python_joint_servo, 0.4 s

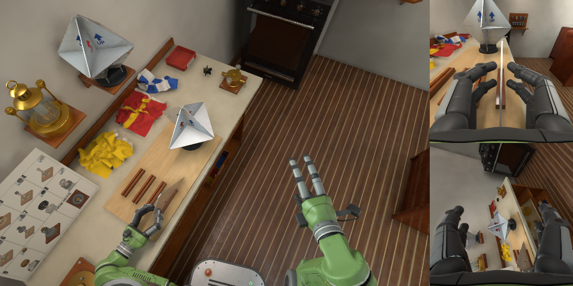R joints 0 -13 60 130 136 149 -74, 458 -128 383, 86 28 -44, -35 -32 -88, 126, tips 18 -74 147, 18 74 147, -18 74 147, -18 -74 147. L joints 86 -30 17 110 133 -133 54, 333 339 89, 94 -31 -13, -31 -95 0, 17, tips 19 17 146, 18 -16 147, -18 -16 147, -18 18 146. Torso joints 705. Base. Camera 208 36 1028, 43 13 -89, 22 -98 -4
right.servo_j([0.002, -0.226, 1.054, 2.264, 2.382, 2.602, -1.286])
right.gripper.move(0.126)
right.move_thumb(0.018, -0.074, 0.147)
right.move_index(0.018, 0.074, 0.147)
right.move_middle(-0.018, 0.074, 0.147)
right.move_ring(-0.018, -0.074, 0.147)
left.servo_j([1.499, -0.521, 0.290, 1.919, 2.314, -2.313, 0.936])
left.gripper.move(0.017)
left.move_thumb(0.019, 0.017, 0.146)
left.move_index(0.018, -0.016, 0.147)
left.move_middle(-0.018, -0.016, 0.147)
left.move_ring(-0.018, 0.018, 0.146)
torso.move(0.705)
base.move(0.000, 0.000, 0.000)

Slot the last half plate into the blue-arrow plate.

left.servo_j([1.459, -0.510, 0.252, 1.881, 2.236, -2.226, 0.817])
left.gripper.move(0.004)
left.move_thumb(0.019, 0.011, 0.147)
left.move_index(0.018, -0.008, 0.147)
left.move_middle(-0.018, -0.008, 0.147)
left.move_ring(-0.018, 0.012, 0.147)
